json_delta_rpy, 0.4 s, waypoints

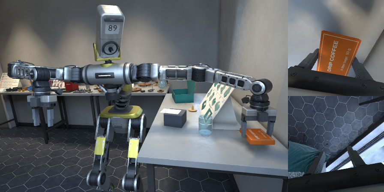R 432 -150 160, 17 -1 -99, 1 100 0, 62. L 238 738 60, 1 0 -100, -8 100 0, 87. Base. Camera 993 448 418, -94 -24 -23, -23 97 -6

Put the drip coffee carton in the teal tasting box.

{"right": {"position": {"x": 0.0, "y": -0.1, "z": 0.0}, "rotation": {"roll": 0.1, "pitch": -0.1, "yaw": 0.0}}, "left": {"position": {"x": 32.8, "y": -67.7, "z": 34.7}, "rotation": {"roll": -0.2, "pitch": -1.8, "yaw": -0.9}, "grip": 0.70}, "base": {"forward": -0.1, "left": 0.0, "turn_left": 0.0}}
